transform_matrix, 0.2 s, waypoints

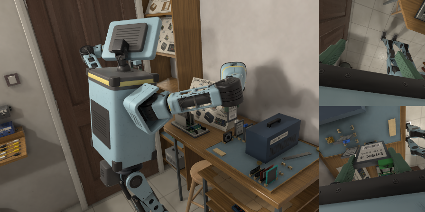R 461 -323 255, 0 -1 -100, -100 8 0, 70. L 312 410 349, 0 0 -100, 0 -100 0, 110. Base. Camera -476 -1079 791, 50 78 -39, 81 -57 -12
right matrix: -0.079 -0.997 0.002 0.461 -0.997 0.079 -0.008 -0.323 0.008 -0.003 -1.000 0.255; gripper: 0.070
left matrix: 1.000 0.001 0.001 0.312 0.001 -1.000 0.001 0.410 0.001 -0.001 -1.000 0.349; gripper: 0.110
base: 0.000 0.000 0.000

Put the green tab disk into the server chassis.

right matrix: -0.074 -0.997 0.009 0.457 -0.997 0.074 -0.004 -0.173 0.003 -0.009 -1.000 0.255; gripper: 0.059
left matrix: 1.000 0.001 0.005 0.313 0.001 -1.000 -0.001 0.411 0.005 0.001 -1.000 0.347
base: 0.000 0.000 0.001
